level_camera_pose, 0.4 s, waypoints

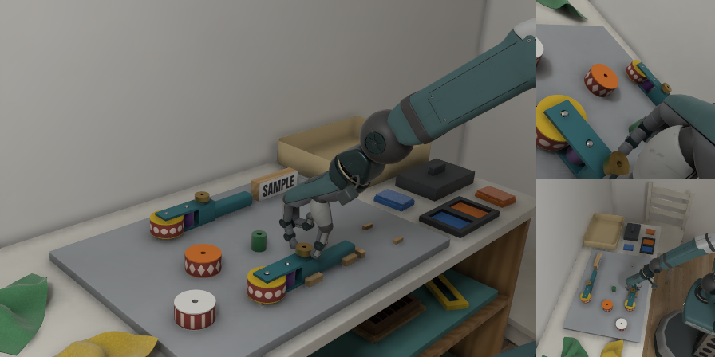R 78 503 903, 0 100 0, -80 0 60, 15, tips 15 26 125, 15 67 125, 6 45 69. Camera 1400, 2 40 92, 100 -4 0
R520626476500600500420500560015t500500500i500500500m500500500

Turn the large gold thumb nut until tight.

R520626476500600500420500560010t484505500i516496500m500500499
